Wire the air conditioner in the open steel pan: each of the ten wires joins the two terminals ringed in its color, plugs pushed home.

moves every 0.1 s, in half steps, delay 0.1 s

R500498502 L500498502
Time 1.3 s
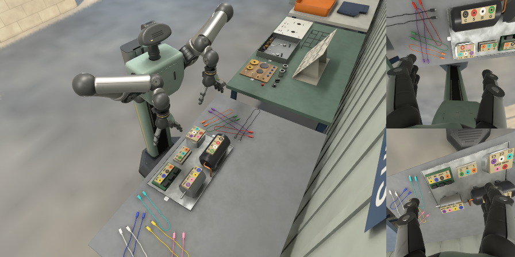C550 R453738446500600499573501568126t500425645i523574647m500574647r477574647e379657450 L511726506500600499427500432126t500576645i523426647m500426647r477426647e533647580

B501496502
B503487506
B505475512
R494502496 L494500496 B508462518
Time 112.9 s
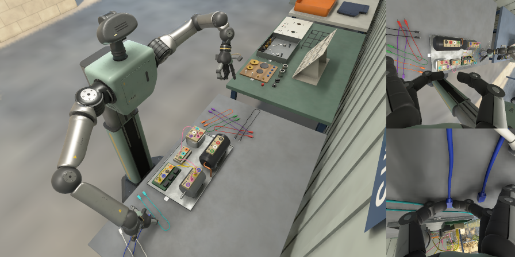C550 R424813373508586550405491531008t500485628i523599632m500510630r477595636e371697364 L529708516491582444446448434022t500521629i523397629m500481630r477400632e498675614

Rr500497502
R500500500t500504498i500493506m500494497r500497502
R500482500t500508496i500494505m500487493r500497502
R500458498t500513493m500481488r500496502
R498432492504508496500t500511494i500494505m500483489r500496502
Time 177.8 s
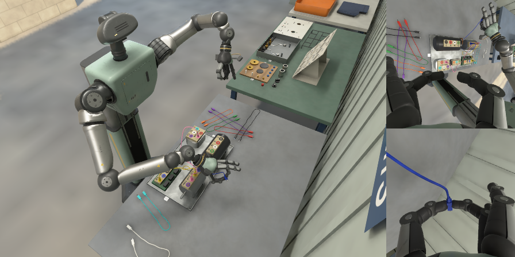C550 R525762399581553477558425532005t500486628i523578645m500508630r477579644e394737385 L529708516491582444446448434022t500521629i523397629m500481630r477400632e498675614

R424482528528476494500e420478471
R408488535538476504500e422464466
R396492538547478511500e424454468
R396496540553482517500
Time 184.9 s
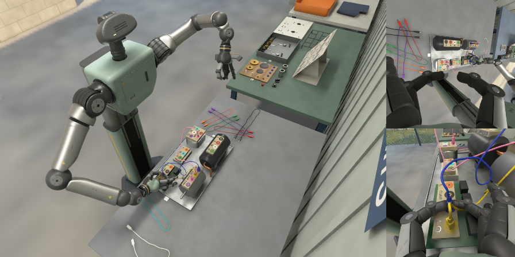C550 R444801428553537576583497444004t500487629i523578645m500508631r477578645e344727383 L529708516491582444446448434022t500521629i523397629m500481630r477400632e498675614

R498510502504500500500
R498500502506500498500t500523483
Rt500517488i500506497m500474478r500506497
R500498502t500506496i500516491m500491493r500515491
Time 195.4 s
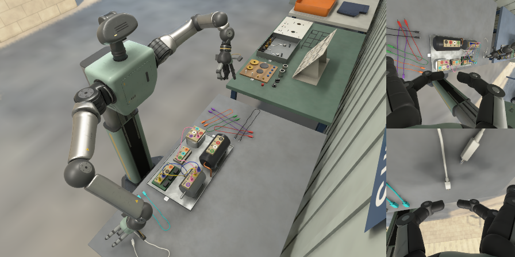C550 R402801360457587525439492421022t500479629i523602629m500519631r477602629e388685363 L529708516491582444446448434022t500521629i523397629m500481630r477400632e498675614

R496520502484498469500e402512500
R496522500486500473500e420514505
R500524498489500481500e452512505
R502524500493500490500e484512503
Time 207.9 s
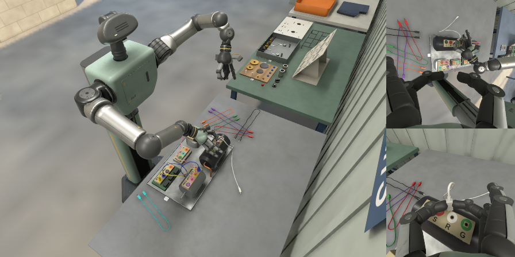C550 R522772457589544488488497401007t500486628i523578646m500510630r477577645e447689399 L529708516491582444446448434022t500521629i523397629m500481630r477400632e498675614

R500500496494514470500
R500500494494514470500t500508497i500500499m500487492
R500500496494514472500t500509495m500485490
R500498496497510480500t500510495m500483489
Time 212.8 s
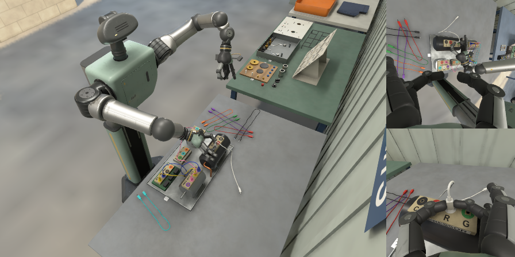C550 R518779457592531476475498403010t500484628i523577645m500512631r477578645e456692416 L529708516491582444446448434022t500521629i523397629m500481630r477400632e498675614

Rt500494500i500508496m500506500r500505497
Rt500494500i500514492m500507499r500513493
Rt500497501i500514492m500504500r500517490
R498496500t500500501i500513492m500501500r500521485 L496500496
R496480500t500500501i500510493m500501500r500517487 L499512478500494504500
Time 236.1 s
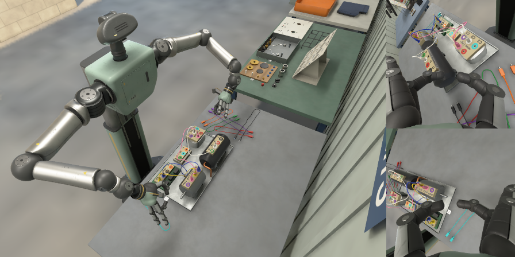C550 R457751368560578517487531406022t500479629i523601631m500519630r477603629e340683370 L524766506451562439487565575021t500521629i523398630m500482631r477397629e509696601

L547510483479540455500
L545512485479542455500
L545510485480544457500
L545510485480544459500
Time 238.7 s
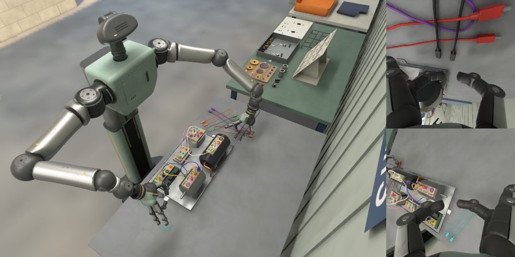C550 R457751368561578518487531406022t500479629i523601631m500519630r477603629e340683370 L562800494468586461584508447021t500521629i523398630m500482631r477397629e527700556

L496498502
hold
hold
L498508502500502500500
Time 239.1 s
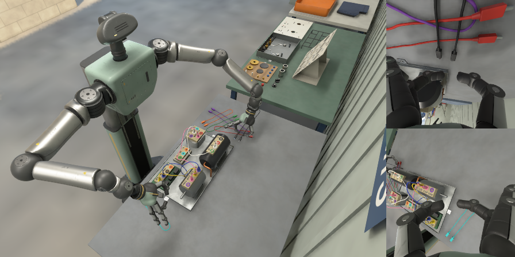C550 R457751368561578518487531406022t500479629i523601631m500519630r477603629e340683370 L562800495468586461584508447021t500521629i523398630m500482631r477397629e527700557

L500518502500504500500
L500526502500506500500
L500530502500506500500
L498530502
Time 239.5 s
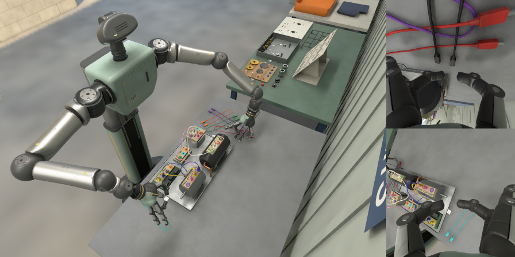C550 R457751368560578517487531406022t500479629i523601631m500519630r477603629e340683370 L562806495466586463582508444021t500521629i523398630m500482631r477397629e527703551

L496528502
L496520502
L500510502
L510502495500492500500
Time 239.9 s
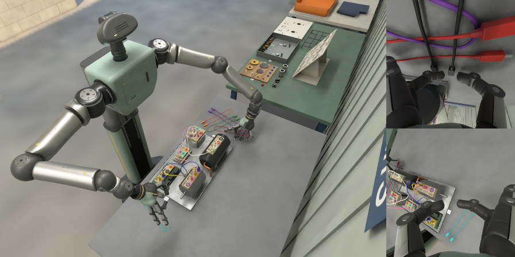C550 R457751368561578518487531406022t500479629i523601631m500519630r477603629e340683370 L562810495466586463582508443021t500521629i523398630m500482631r477397629e526706547

L517500489500484500500
L525498487500480498500
L525498487500480498500
L514502493500486500500
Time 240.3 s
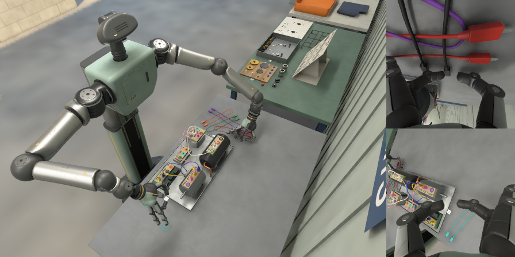C550 R457751368561578518487531406022t500479629i523601631m500519630r477603629e340683370 L567811492471587459589508455021t500521629i523398630m500482631r477397629e525708545

L500508500
L494510502
L496510502
L496506502i500499499
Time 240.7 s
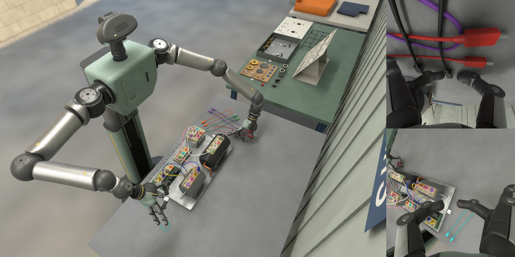C550 R457751368561578518487531406022t500479629i523601631m500519630r477603629e340683370 L568812492472586458590508457021t500520628i523398630m500481631r477397629e525709545

hold
Lt500500502m500502500
Lt500497502m500505500
Lm500505500
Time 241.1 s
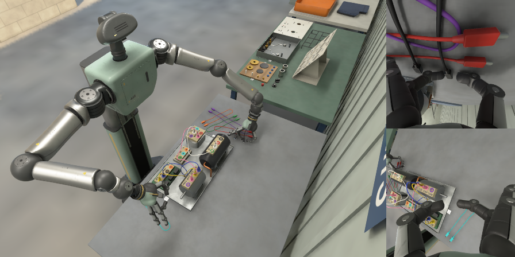C550 R457751368561578518487531406022t500479629i523601631m500519630r477603629e340683370 L568812491472586458590508457018t500519628i523397629m500483631r477397629e525709544

Lt500496501m500505500
Lt500497501m500505500
Lt500497501m500505500
Lt500501500m500502499
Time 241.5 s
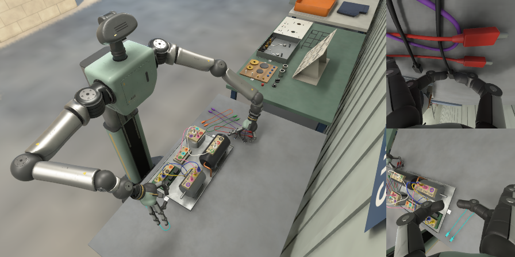C550 R457751368561578518487531406022t500479629i523601631m500519630r477603629e340683370 L568812491472586458590508457010t500516629i523397629m500488631r477397629e525709544

Lt500499499i500502502m500505497r500502502
Lt500497499i500506505m500507496r500505505
Li500508507m500506497r500508506
Lr500507506
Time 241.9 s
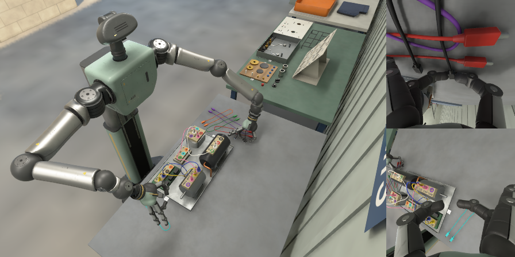C550 R457751368561578518487531406022t500479629i523601631m500519630r477603629e340683370 L568812491472586458590508457009t500516628i523398630m500490630r477401632e525709544

Lr500506505
Li500508507r500507505
Li500509507m500505498r500503502
hold
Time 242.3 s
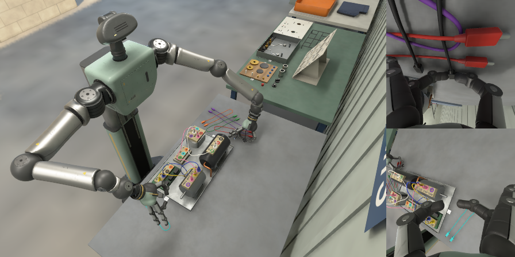C550 R457751368561578518487531406022t500479629i523601631m500519630r477603629e340683370 L567812492472586458590509457008t500516628i523400632m500490630r477409639e525709544

L496502502t500496499m500507497r500501501
L498486502t500492496i500506505m500513492
L498462502t500487493i500506505m500520487
L502432502494496500500t500486492i500506505m500521486r500501500
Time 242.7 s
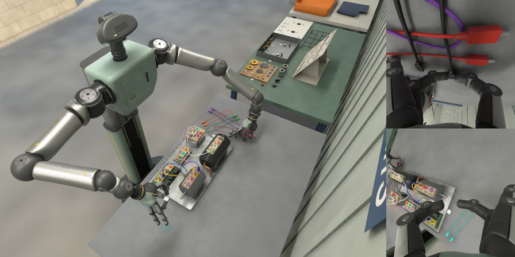C550 R457751368560578518487531406022t500479629i523601631m500519630r477603629e340683370 L567810491472587459590509457007t500515628i523405636m500490630r477410639e525709545

L504410506492492502500t500490494m500516490r500501500
L508396506490488505500t500494497i500504503m500510495r500501501
L514390505488484507500
L520386505484480509500
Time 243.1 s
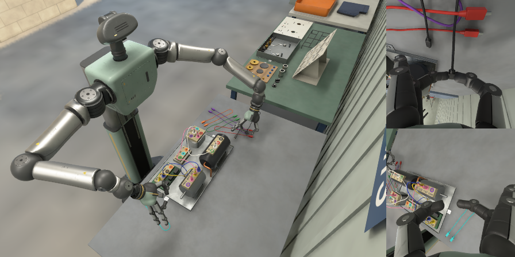C550 R457751368561578518487531406022t500479629i523601631m500519630r477603629e340683370 L570787492474583450593508465007t500515629i523412640m500490631r477413641e527697562

L520392507484480509500t500493496m500512493
L524388507486478507500t500491495m500514491r500499499
L524390507486478507500t500492496m500513492
L524390507486478509500t500494497m500510494r500501500
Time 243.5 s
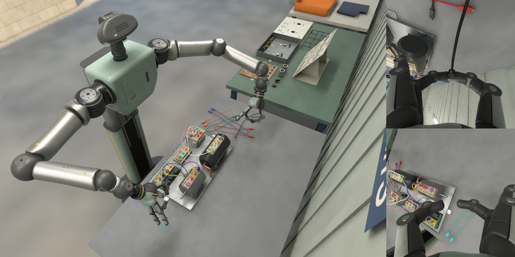C550 R457751368561578518487531406022t500479629i523601631m500519630r477603629e340683370 L575763493479575438597510479007t500515629i523411640m500491630r477412641e525691573

L524390507489476513500r500503502
L522390505491476515500r500504502
L522386505491476515500r500504502
L518390503493478516500
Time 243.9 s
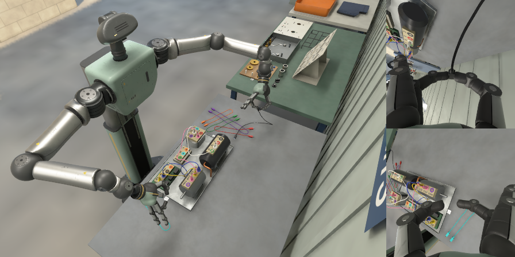C550 R457751368560578518487531406022t500479629i523601631m500519630r477603629e340683370 L581739494484568429598519496007t500515629i523411640m500490631r477416643e524684578

L514388503493476520500r500503501e498454500
L512386503495474524500e500442502
L510386505497472526500t500493496m500511493r500503501e496436498
L506386502500472528500t500492496m500513492r500504501e497438490
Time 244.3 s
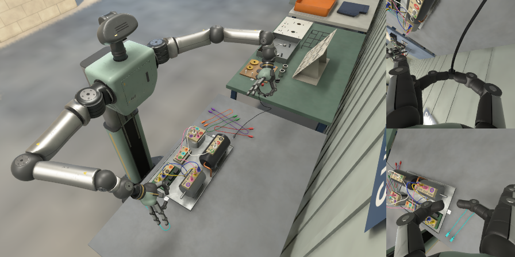C550 R457751368561578517487531406022t500479629i523601631m500519630r477603629e340683370 L584718495486563424594533511007t500515629i523411640m500490630r477419644e523676579

L504386500502470532500t500490494m500515490r500503501e495434488
L502388500504466534500t500489494m500517489e493434484
L500386500506464536500t500488493m500519487e489430485
L498386500504462536500t500487492m500521485e487434485
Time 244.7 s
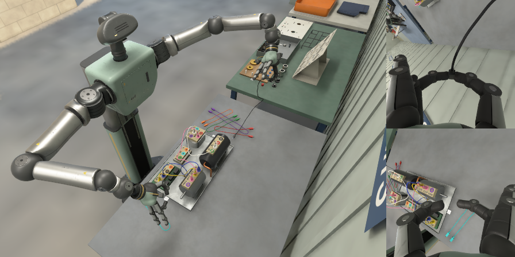C550 R457751368560578517487531406022t500479629i523601631m500519630r477603629e340683370 L585693495489561422578554532006t500515629i523411640m500491630r477422645e522662578

L498382500502458536500e483436487
L498388500500456536500e481442491
L498386500498456534500e480444493
L498394500496458530500e480450495
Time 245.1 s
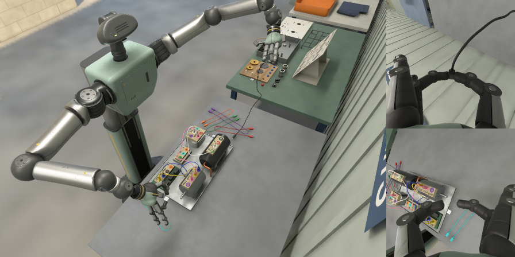C550 R457751368561578518487531406022t500479629i523601631m500519630r477603629e340683370 L585668495497560420546572552006t500515629i523411640m500491630r477422645e518649577

L498406502494462528500e480458497
L500420502493468522500
L500440502495478516500
L498470500496488508500t500488493m500519487
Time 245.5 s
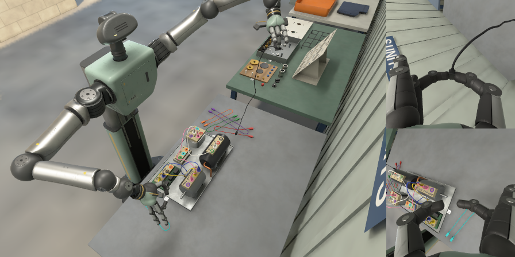C550 R457751368561578518487531406022t500479629i523601631m500519630r477603629e340683370 L586649495507557418518580557006t500515629i523411640m500491630r477422645e513639576

L498488500t500492496i500501500m500514492r500502501
Lt500494497m500510494
Lr500501501
Li500504502
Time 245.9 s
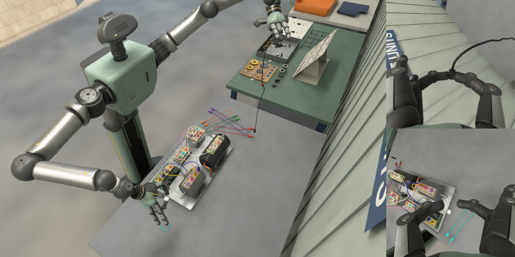C550 R457751368560578518487531406022t500479629i523601631m500519630r477603629e340683370 L586647495508556418514581557007t500515629i523413641m500491630r477424645e513638576

Li500505503r500499500
hold
Li500504502
hold
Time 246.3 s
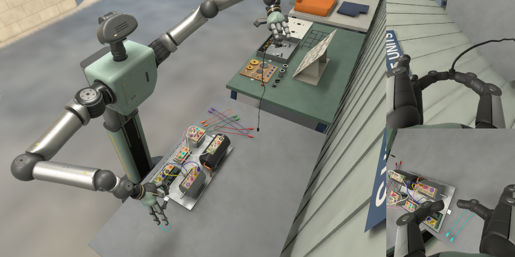C550 R457751368561578518487531406022t500479629i523601631m500519630r477603629e340683370 L586647495508556418514581557007t500515629i523417643m500491630r477423646e513638576

hold
hold
Li500502500
hold
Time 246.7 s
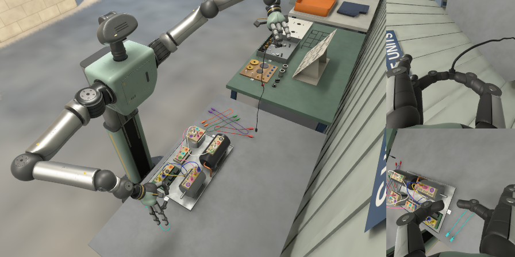C550 R457751368560578517487531406022t500479629i523601631m500519630r477603629e340683370 L586647495508556418514581557007t500515629i523420644m500491630r477423646e513638576

hold
Li500501501
hold
hold
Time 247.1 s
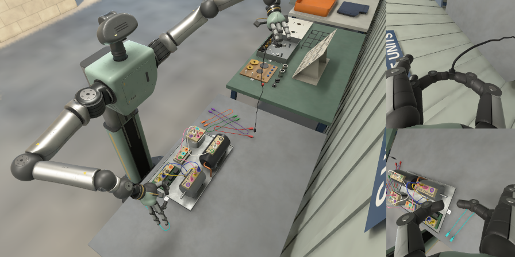C550 R457751368560578517487531406022t500479629i523601631m500519630r477603629e340683370 L586647495508556418514581557007t500515629i523421645m500491630r477423646e513638576

hold
hold
hold
hold
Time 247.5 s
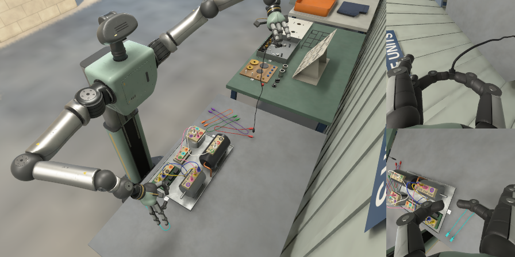C550 R457751368560578518487531406022t500479629i523601631m500519630r477603629e340683370 L586647495508556418514581557007t500515629i523422645m500491630r477423646e513638576

hold
hold
hold
hold
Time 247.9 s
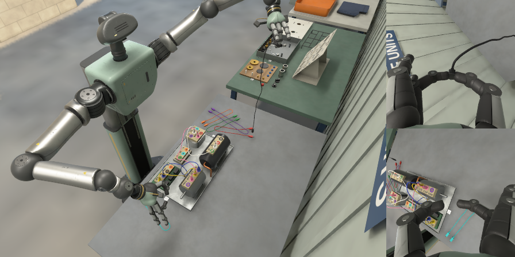C550 R457751368560578518487531406022t500479629i523601631m500519630r477603629e340683370 L586647495508556418514581557007t500515629i523422645m500491630r477423646e513638576

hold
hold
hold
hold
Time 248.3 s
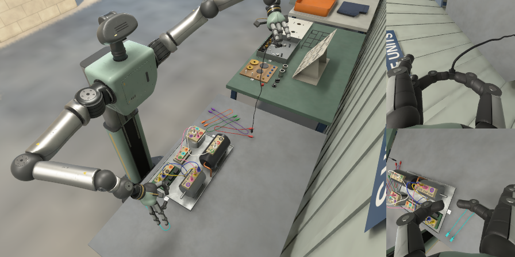C550 R457751368560578518487531406022t500479629i523601631m500519630r477603629e340683370 L586647495508556418514581557007t500515629i523422645m500491630r477423646e513638576

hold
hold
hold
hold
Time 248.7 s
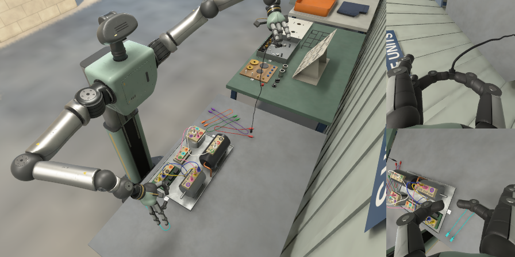C550 R457751368560578518487531406022t500479629i523601631m500519630r477603629e340683370 L586647495508556418514581557007t500515629i523422645m500491630r477423646e513638576

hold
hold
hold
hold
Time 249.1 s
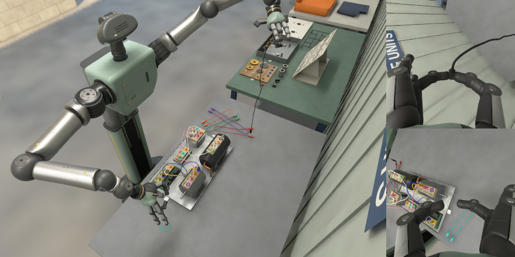C550 R457751368560578518487531406022t500479629i523601631m500519630r477603629e340683370 L586647495508556418514581557007t500515629i523422645m500491630r477423646e513638576

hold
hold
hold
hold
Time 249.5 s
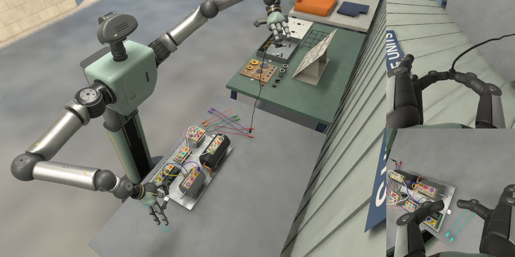C550 R457751368560578518487531406022t500479629i523601631m500519630r477603629e340683370 L586647495508556418514581557007t500515629i523422645m500491630r477423646e513638576

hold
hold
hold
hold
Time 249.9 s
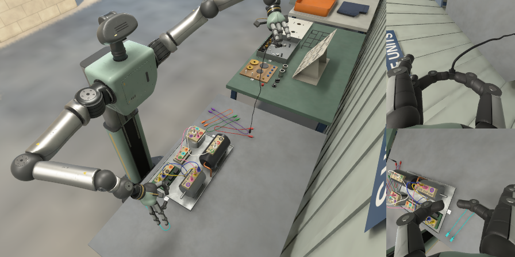C550 R457751368560578518487531406022t500479629i523601631m500519630r477603629e340683370 L586647495508556418514581557007t500515629i523422645m500491630r477423646e513638576

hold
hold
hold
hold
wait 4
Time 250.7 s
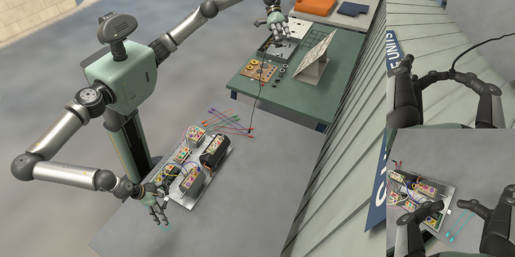C550 R457751368560578518487531406022t500479629i523601631m500519630r477603629e340683370 L586647495508556418514581557007t500515629i523422645m500491630r477423646e513638576

L497500484500498504500
L500502464500496506500
L501506450498496508500
L501506446498496508500
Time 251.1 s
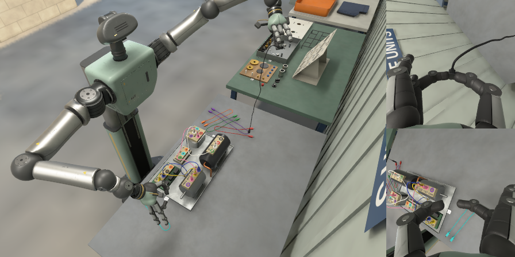C550 R457751368561578517487531406022t500479629i523601631m500519630r477603629e340683370 L586648490508557418510581557007t500515629i523422645m500491630r477423646e514638573

L501506448499494510500
L499502448499492510500
L500504438497492512500
L500506424497492514500e513500445
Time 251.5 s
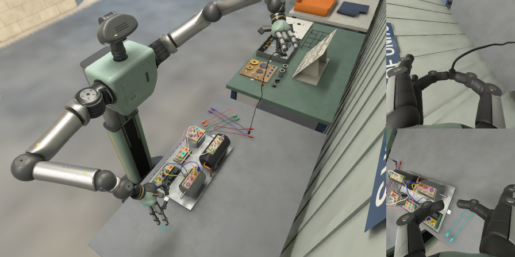C550 R457751368560578517487531406022t500479629i523601631m500519630r477603629e340683370 L587649476507556417500583556007t500515629i523422645m500491630r477423646e518640564

L503510416497490516500
L503512416497490516500
L500518428497490516500
L495520444497490516500
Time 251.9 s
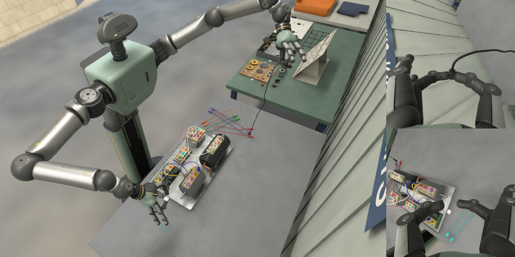C550 R457751368560578518487531406022t500479629i523601631m500519630r477603629e340683370 L588652459505556417488583555007t500515629i523422645m500491630r477423646e519640554

L488524459497490516500
L480526467497490516500
L475528477497490518500
L469532484499490518500
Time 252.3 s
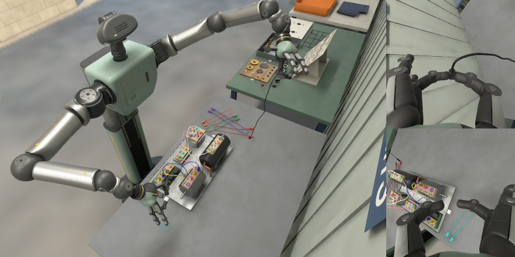C550 R457751368561578518487531406022t500479629i523601631m500519630r477603629e340683370 L585658449504555416471581551007t500515629i523422645m500491630r477423646e523646551

L460538494499490518500
L448544505497490518500
L441550517497490520500
L437554524497488522500e502552566
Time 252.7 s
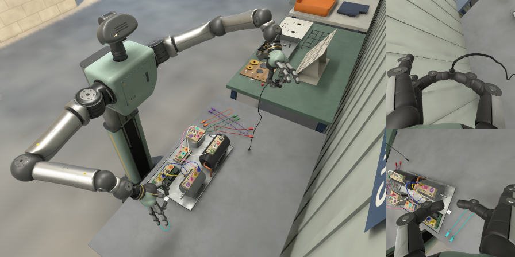C550 R457751367561578518487531406022t500479629i523601631m500519630r477603629e340683370 L576666448504554416458577548007t500515629i523422645m500491630r477423646e525654558

L437558524497488524500
L437566524497488526500
L433576524498486530500
L429582526498484534500
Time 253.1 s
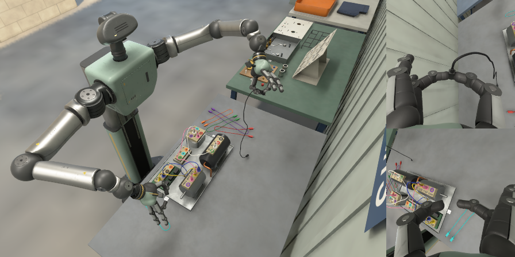C550 R457751368561578518487531406022t500479629i523601631m500519630r477603629e340683370 L563680453502553415440568541007t500515629i523422645m500491630r477423646e524666573

L427584528496482536500
L433586528496484534500e475538558
L441592527498486532500e477532551
L447600525500484532500
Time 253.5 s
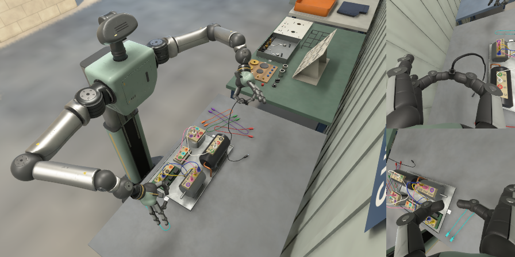C550 R457751368561578518487531406022t500479629i523601631m500519630r477603629e340683370 L547702459499551414418549530007t500515629i523422645m500491630r477423646e518679590

L451608525500484532500
L451614525498484532500
L453618525498486532500
L457618524498486528500
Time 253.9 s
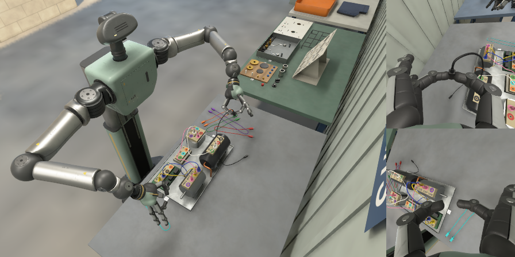C550 R457751368560578518487531406022t500479629i523601631m500519630r477603629e340683370 L538723463498550414407530520007t500515629i523422645m500491630r477423646e514685596

L467608520499488522500
L471606518499490520500
L475596513499492516500
L475590513501494514500e500522496
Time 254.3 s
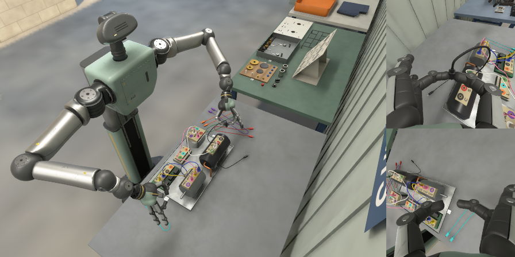C550 R457751368561578517487531406022t500479629i523601631m500519630r477603629e340683370 L531749467496549413401512511007t500515629i523422645m500491630r477423646e511693600

L479574511501496512500e504516492
L483562511501496510500
L486552509500496506500
L492546506500496504500
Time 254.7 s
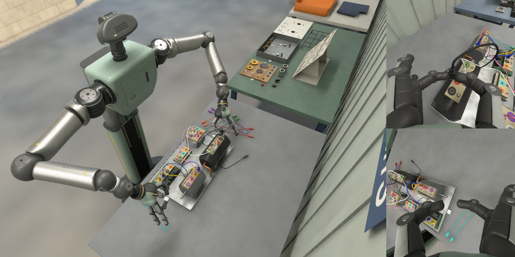C550 R457751368561578518487531406022t500479629i523601631m500519630r477603629e340683370 L528763468495549413400505508007t500515629i523422645m500491630r477423646e511696598

L496538504
L498528502
L500514502
hold
